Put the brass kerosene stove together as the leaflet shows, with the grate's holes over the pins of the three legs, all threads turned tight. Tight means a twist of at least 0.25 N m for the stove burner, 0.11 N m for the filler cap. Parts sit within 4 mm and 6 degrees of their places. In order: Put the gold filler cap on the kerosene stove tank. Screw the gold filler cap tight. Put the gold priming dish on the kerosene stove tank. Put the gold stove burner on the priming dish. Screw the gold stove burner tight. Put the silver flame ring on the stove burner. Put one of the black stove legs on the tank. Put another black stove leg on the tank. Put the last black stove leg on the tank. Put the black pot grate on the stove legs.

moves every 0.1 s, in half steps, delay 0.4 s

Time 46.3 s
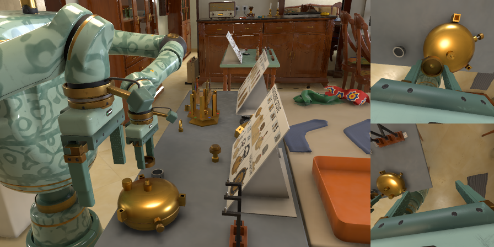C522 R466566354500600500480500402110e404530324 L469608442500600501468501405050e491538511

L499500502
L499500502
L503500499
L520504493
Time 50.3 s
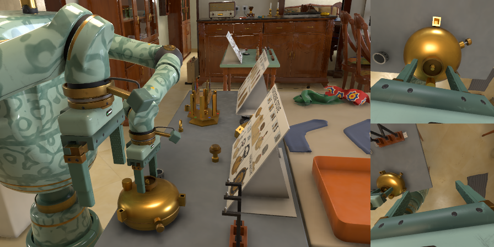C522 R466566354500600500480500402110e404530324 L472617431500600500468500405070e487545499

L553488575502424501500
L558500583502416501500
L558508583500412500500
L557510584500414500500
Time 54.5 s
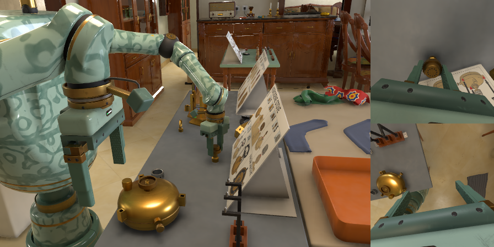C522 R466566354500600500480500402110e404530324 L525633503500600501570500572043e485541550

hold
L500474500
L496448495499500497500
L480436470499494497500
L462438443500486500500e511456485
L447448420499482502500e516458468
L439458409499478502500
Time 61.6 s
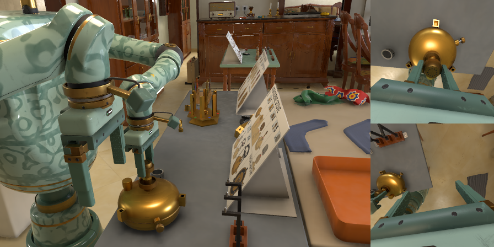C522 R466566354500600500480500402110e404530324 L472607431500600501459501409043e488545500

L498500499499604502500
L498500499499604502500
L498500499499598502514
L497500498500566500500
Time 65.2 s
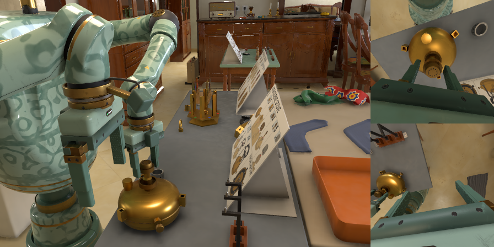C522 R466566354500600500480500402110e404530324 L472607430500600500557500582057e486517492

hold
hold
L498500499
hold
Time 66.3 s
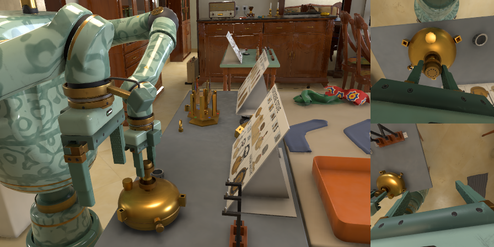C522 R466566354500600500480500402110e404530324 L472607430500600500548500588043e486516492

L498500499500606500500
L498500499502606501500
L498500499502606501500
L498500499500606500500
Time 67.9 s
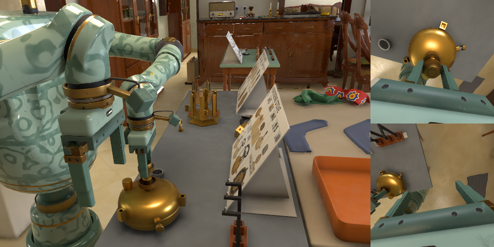C522 R466566354500600500480500402110e404530324 L472607430500600501480501402043e488540499

L497500501500606500500
L497500501500604500500
L497500501498606499500
L497500501498600499500
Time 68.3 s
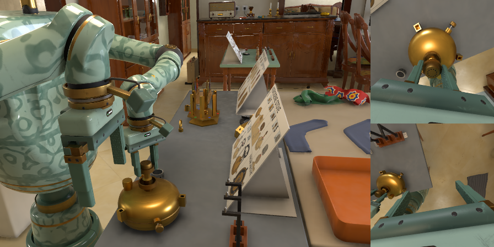C522 R466566354500600500480500402110e404530324 L472607430500600500417500445043e488546500

L497500501501566498500
L498500499501526498500
hold
hold
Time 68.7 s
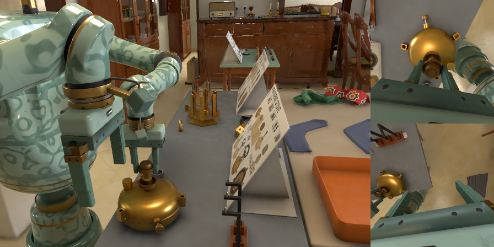C522 R466566354500600500480500402110e404530324 L472608430500600500402500520043e486551501

L497500501498500499514
hold
hold
hold
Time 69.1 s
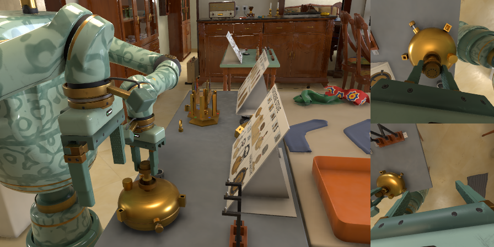C522 R466566354500600500480500402110e404530324 L472608430500600500412500548043e486553501

L500500500500494500500
L500498500500458500500
L500498500500418500500
L499500502500398500500
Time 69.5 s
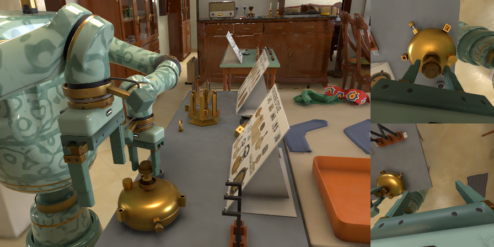C522 R466566354500600500480500402110e404530324 L471608430500600500412500548057e486553501

L499500502500394500500
L500498500500392500500
L500498500500392500500
L499498502500392500500
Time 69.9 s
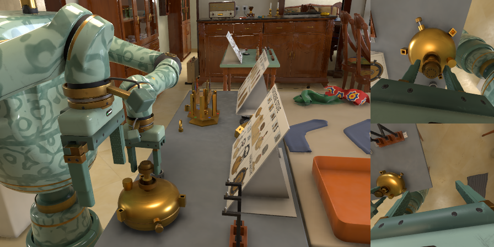C522 R466566354500600500480500402110e404530324 L472608430500600500402500519057e487551501

L499498502500392500500
L500500500500394500500
L500500500500392500500
L497498501498392499500
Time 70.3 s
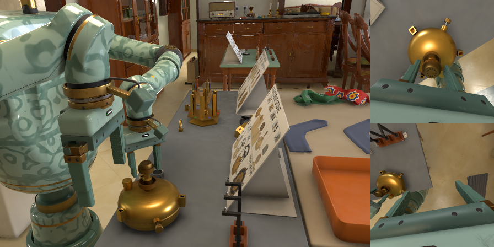C522 R466566354500600500480500402110e404530324 L472608430500600500418500443057e488545500

L499498502498392499500
L499500502499394502500
L500500500499392502500
L500498500500392500500
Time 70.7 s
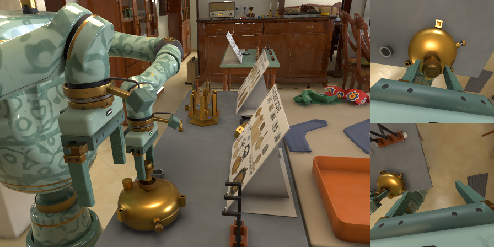C522 R466566354500600500480500402110e404530324 L472608430500600501485501401057e488538498

L500498500500392500500
L497498501500394500500
L499500502500394500500
L500500500500392500500
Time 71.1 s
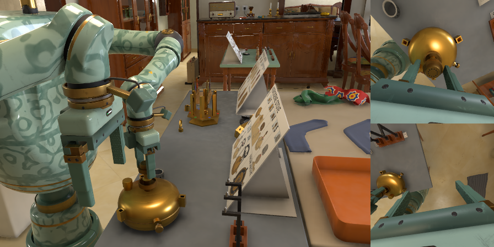C522 R466566354500600500480500402110e404530324 L472608430500600500560500420057e489532497

L500498500499392502500
L499498502497394501500
L499498502498394499500
L500498500500392500500
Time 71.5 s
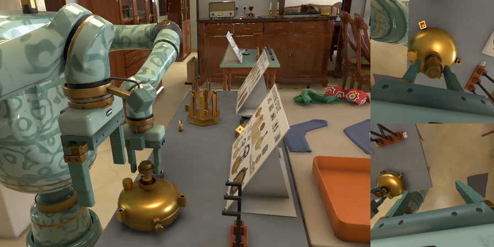C522 R466566354500600500480500402110e404530324 L471608430500600500599500488057e488525495

L500500500500392500500
L500500500500392500500
L499498502499398502460
L499498502500434500460
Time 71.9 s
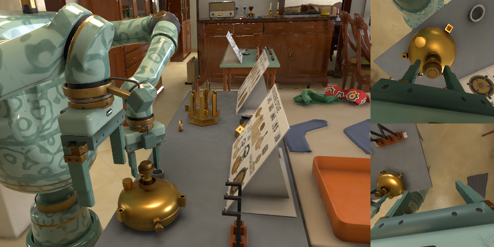C522 R466566354500600500480500402110e404530324 L472608430500600499577500563057e486518492

L499500502500476500460
L497500501500496500490
L497500501500500500490
L497500501500502500490
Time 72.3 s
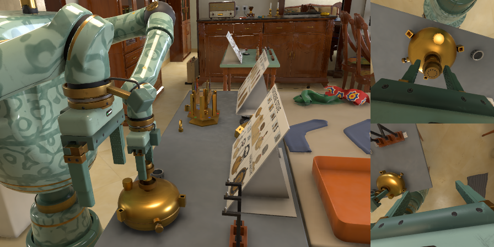C522 R466566354500600500480500402110e404530324 L472608430500600500509500600056e483511488

hold
L499502502
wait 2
L497500501500506500500
L497500501500540500500
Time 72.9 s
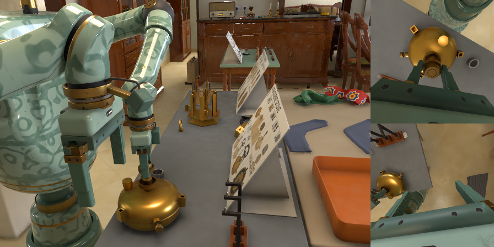C522 R466566354500600500480500402110e404530324 L472608430500600500498500600043e482510488

L497502501500582500500
L497502501500604500500
L497500501500610500500
L497500501500610500500
L497500501500608500500
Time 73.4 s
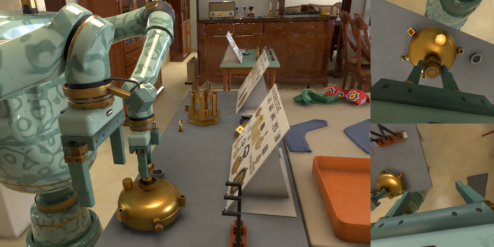C522 R466566354500600500480500402110e404530324 L472608430500600500518500598043e483511489

L497502501500610500500
L497502501500610500500
L497500501501610498500
L497500501501608498500
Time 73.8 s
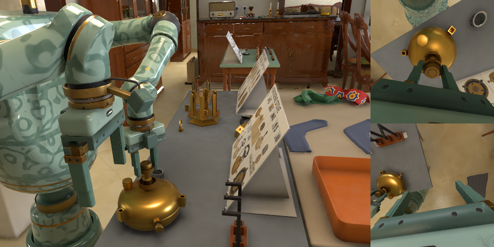C522 R467566354500600500480500402110e404530324 L472608430500600499583500556043e486519493

L497502501500608500500
L497502501500608500500
L497500501500608500500
L497500501500610500500
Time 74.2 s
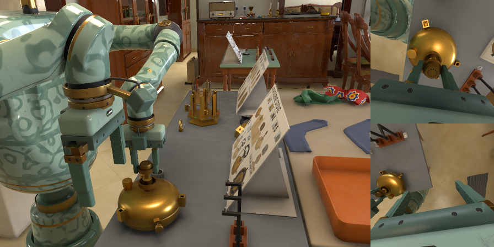C522 R467566354500600500480500402110e404530324 L472608430500600500598500479043e488526496

L497502501500610500500
L497502501500608500500
L497500501500610500500
L497500501500610500500
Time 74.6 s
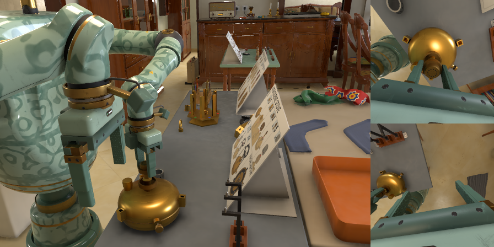C522 R467566354500600500480500402110e404530324 L472608430500600500553500415043e489533497

L497500501501610498500
L497500501501608498500
L497502501500608500500
L497502501500610500500
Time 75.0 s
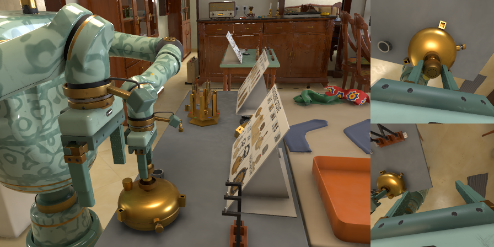C522 R466566354500600500480500402110e404530324 L472608430500600500475500403043e489539499

L497500501500610500500
L498500499501608498500
L498500499501608498500
L497502501500604500500
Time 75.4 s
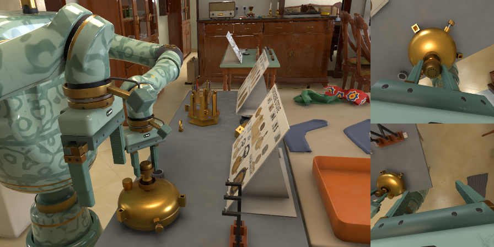C522 R466566354500600500480500402110e404530324 L472608430500600500413500451043e488545500

L497502501500568500500
L497500501498528499500
hold
hold
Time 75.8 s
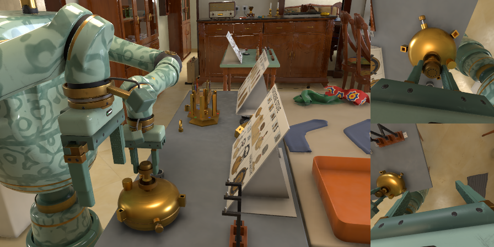C522 R466566354500600500480500402110e404530324 L472608430500600500404500528043e487550500

L498500499501498498514
hold
hold
L499500502498500499500
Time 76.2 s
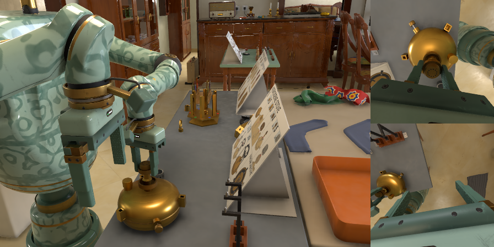C522 R466566354500600500480500402110e404530324 L472608430500600500412500548043e486552501

L501500503498496499500
L500500500500460500500
L500498500500418500500
L500498500500396500500
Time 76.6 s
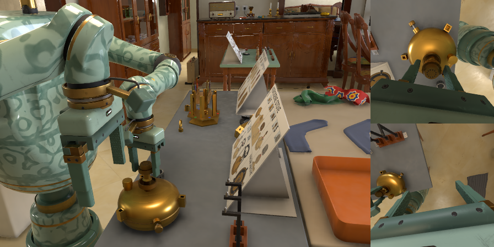C522 R466566354500600500480500402110e404530324 L472608430500600500412500548057e486552500

L499500502500392500500
L499500502500394500500
L500498500500392500500
L500498500500392500500
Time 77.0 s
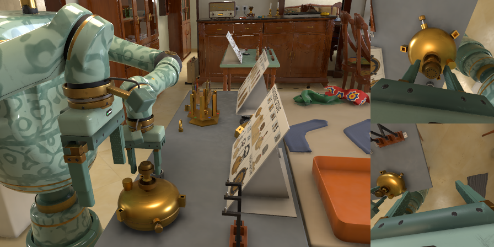C522 R466566354500600500480500402110e404530324 L472608430500600500400500510057e487550500

L499500502498392499500
L499500502498392499500
L499498502500394500500
L498498499499394502500
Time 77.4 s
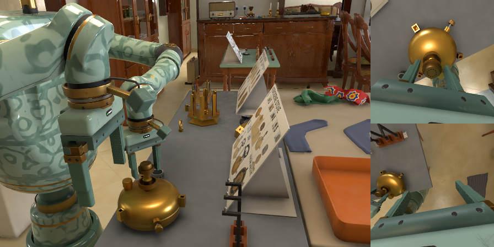C522 R466566354500600500480500402110e404530324 L472608430500600501424501435057e488544499

L498498499500394500500
L499500502500392500500
L499500502500392500500
L500498500500392500500
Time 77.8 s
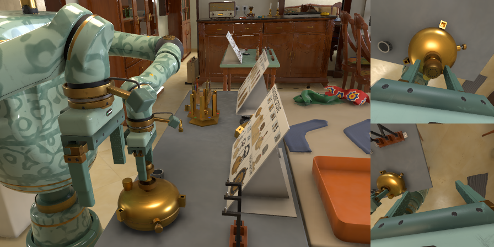C522 R466566354500600500480500402110e404530324 L472608430500600500494500400057e489538498

L500498500500392500500
L499500502500394500500
L499500502499394502500
L500498500497392501500
